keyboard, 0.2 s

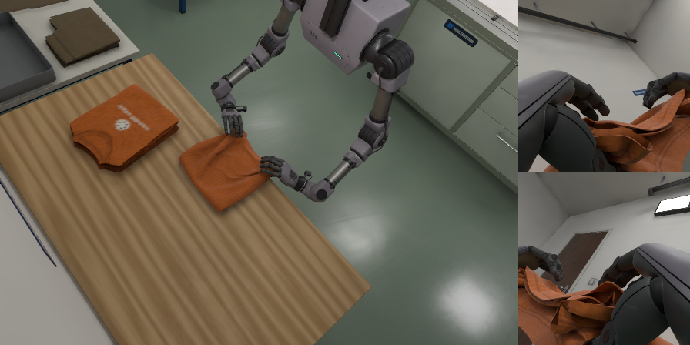R 128 1343 1025, 17 38 -91, 7 -92 -37, 64, tips 15 7 125, 24 86 125, 5 87 125, -15 91 122, -35 82 110. L 246 1343 888, -88 38 30, 36 92 -13, 66, tips 15 -6 125, 24 -87 126, 5 -87 125, -14 -85 121, -37 -90 108. Base. Camera 1362, 14 84 53, 99 -16 0

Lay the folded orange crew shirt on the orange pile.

R> d1 r2 w2 i1 x7 thumb 0 2 0 index 0 -3 0 middle 0 -3 0 ring 0 -3 0 little 1 -3 0 L> d2 r2 w1 l1 x7 thumb 0 -2 0 index 0 2 0 middle 0 3 0 ring 0 3 0 little 1 4 1
